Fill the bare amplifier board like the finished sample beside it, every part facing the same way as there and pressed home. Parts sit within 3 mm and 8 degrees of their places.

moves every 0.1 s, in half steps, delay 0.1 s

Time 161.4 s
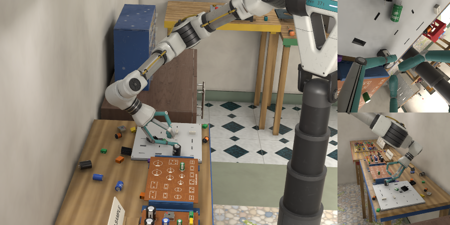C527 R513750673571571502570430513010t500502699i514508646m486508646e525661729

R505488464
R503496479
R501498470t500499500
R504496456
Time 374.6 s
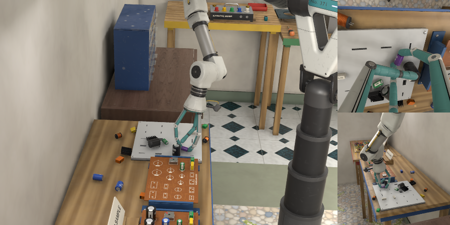C527 R524757680482597481449475418043t500546664i518508701m483508702e529624759

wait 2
Ri506504500m494503500
Ri506503500m495503499
hold
Ri504503499m496503499
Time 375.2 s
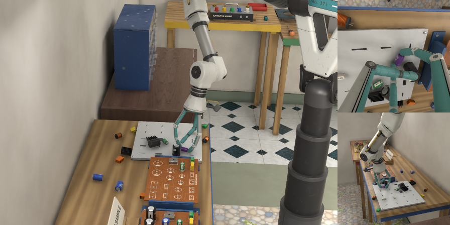C527 R524757680482597481449475418049t500546664i522511701m480510702e529624759

Ri502503499m496503499
Ri501503499
hold
Ri500501499
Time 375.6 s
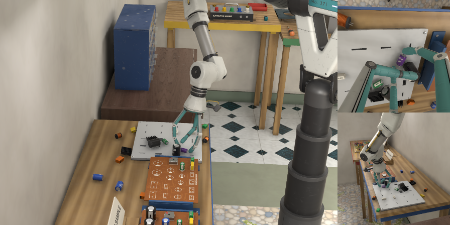C527 R524757680482597481449475418056t500546664i525514700m475514700e529624759

hold
hold
hold
hold
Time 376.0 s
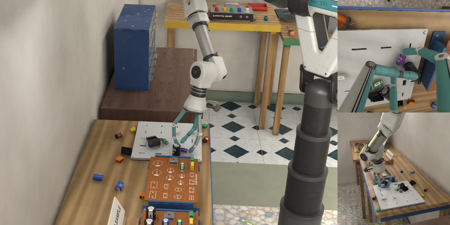C527 R523757680482597481449475418056t500546664i525514699m475514700e529624759

hold
hold
hold
R498476499
R494452499
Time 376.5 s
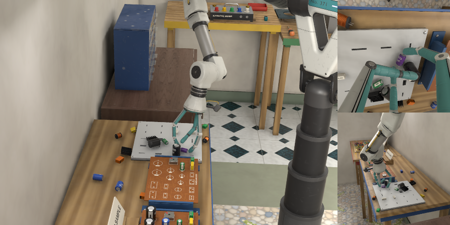C527 R524757680482597481449475418056t500546664i525515699m475514700e529624759

R471428498
R449416496502498501500
R425408494504492505500
R413404487508482509500
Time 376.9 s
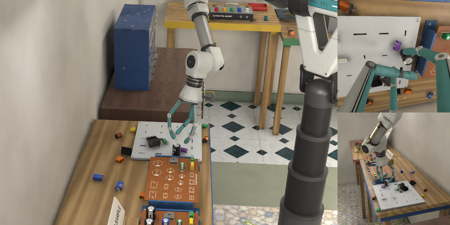C527 R517745680482597482450475417056t500546664i525515699m475514700e531616761

R414410477520464518500
R426418465534444526500
R442436453544430532500
R456450443550424533500
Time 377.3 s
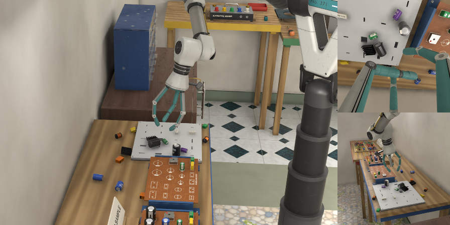C527 R502730677475596489473482405056t500546664i525515699m475514700e531611762

R475464438556422532500e453588437
R491474435560422527500
R510486437564422525500
R528496442566424521500
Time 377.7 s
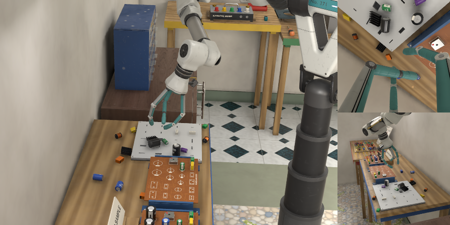C527 R497725667460592504519513403056t500546664i525515699m475514700e524626752

R547506458568426518500
R563516474572428515500
R576530499572432511500
R584542522569440507500
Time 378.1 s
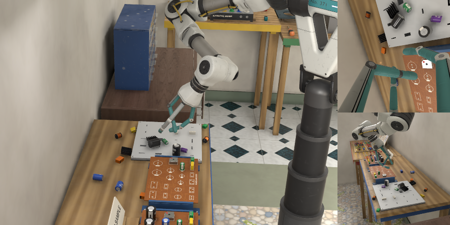C527 R504726662446582519554551433056t500546664i525515699m475514700e518643734

R588556552556454506500e513558461
R586568572539470504500
R567578568
R548582550509494500500
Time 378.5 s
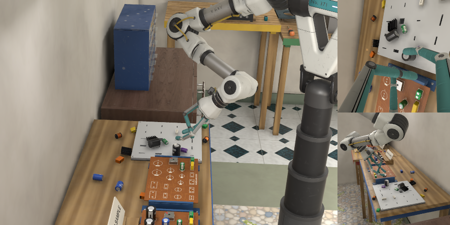C527 R517735671438573528565569467056t500546664i525515699m475514700e519655725

R526576526
R512566511
R505542503
hold
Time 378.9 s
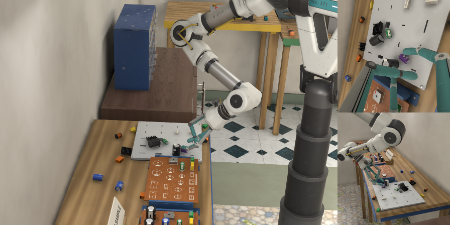C527 R521748676437572529565570470056t500546664i525515699m475514700e523661725

hold
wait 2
Ri494497500m507496499
hold
Ri494497500m507497500
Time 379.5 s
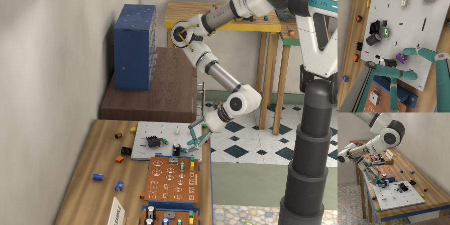C527 R521750675437572529566569470055t500546664i524514699m476513700e523662725

Ri496498500m503499500
hold
Ri499499500
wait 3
R505510503
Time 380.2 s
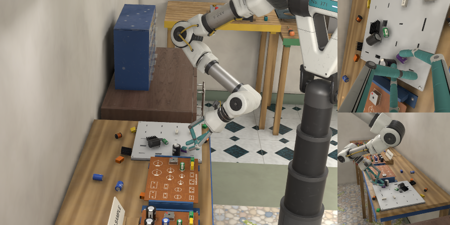C527 R521750675437572529566569470045t500546664i517510699m483510700e523662725

R505522503
R506528501
R504526500
R504518500
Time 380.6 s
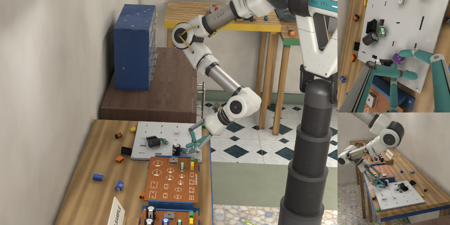C527 R522753676437572529565569470045t500546664i517510699m483510700e524663724

R504512500
hold
hold
hold
